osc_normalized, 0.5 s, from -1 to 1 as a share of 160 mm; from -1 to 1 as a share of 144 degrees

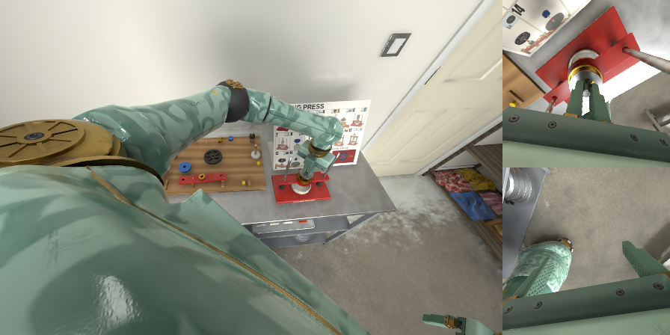R 351 -449 844, 0 0 -100, 0 -100 0, 110. L 513 113 939, 0 0 -100, -8 -100 0, 11. Base. Head 40 55. Camera 88 46 1481, 44 37 -82, 64 -77 0

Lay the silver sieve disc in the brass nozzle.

[0.000, 0.000, 0.000, 0.000, 0.000, 0.000, -1.00, -0.003, 0.001, -0.063, 0.000, 0.000, 0.000, 1.00, 0.000, 0.000, 0.000, 0.000, 0.000]
